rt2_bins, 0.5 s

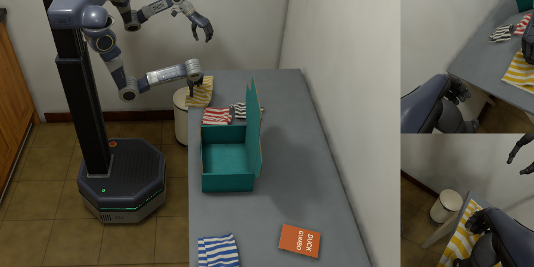R 430 -10 816, 0 1 -100, 6 100 1, 62, tips 15 8 124, 21 85 125, 4 85 125, -12 86 122, -27 88 109. L 482 253 943, 12 -7 -99, -86 49 -14, 42, tips 15 -18 124, 21 -76 125, 4 -76 125, -13 -76 122, -28 -78 110. Base. Camera 455 -1609 2044, 1 72 -69, 100 -1 0

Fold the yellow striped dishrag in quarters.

0 128 124 127 128 128 128 47 128 121 128 128 132 128 128 135 128 128 132 128 128 131 126 128 128 128 128 128 128 142 128 128 128 128 128 128 128 128 128 128 128 128 128 128 128 128 128 128
